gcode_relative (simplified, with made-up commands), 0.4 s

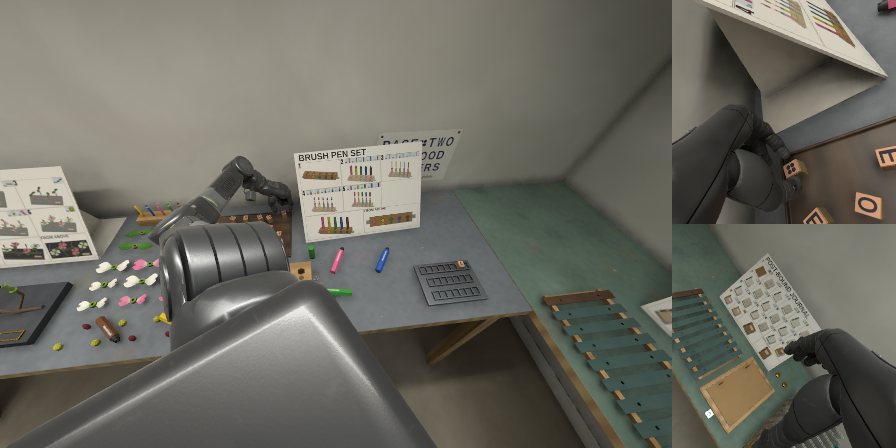R 442 -410 481, 0 0 -100, 100 0 0, 96, tips 15 -12 123, 21 106 124, 4 106 125, -13 107 122, -28 104 102. L 214 699 36, 0 -1 -100, -97 23 0, 12, tips 15 -28 125, 15 -66 126, 6 -43 74, -10 -40 66, -21 -39 60. Base. Head 57 48. Camera 33 67 670, 37 55 -75, 83 -55 0

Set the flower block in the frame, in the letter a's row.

T2 G91 G1 X0.2 Y0.1 Z-7.8 A0.0 B0.0 C0.0 S11.4
